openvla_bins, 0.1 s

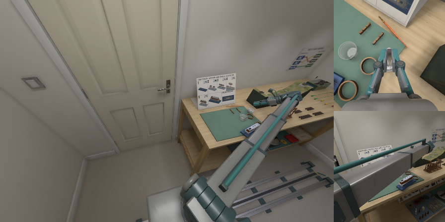R 792 -65 989, -60 17 78, 59 -56 58, 8. Base. Camera 756, 0 -72 -70

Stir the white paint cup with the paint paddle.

119 130 126 128 128 128 0 128 128 128
